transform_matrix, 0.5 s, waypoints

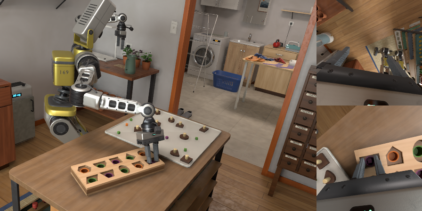R 235 -713 45, 9 -36 -93, -97 -26 0, 27. L 377 437 288, 0 0 -100, 0 -100 0, 110. Base. Camera -205 -1641 690, 39 84 -36, 92 -37 13
right matrix: 0.244 -0.965 0.093 0.235 -0.896 -0.261 -0.359 -0.713 0.371 0.004 -0.928 0.045; gripper: 0.027
left matrix: 1.000 0.000 0.000 0.377 0.000 -1.000 0.000 0.437 0.000 0.000 -1.000 0.288; gripper: 0.110
base: 0.000 0.000 0.000

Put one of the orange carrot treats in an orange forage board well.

right matrix: 0.244 -0.965 0.093 0.235 -0.896 -0.262 -0.360 -0.713 0.372 0.004 -0.928 0.063; gripper: 0.017
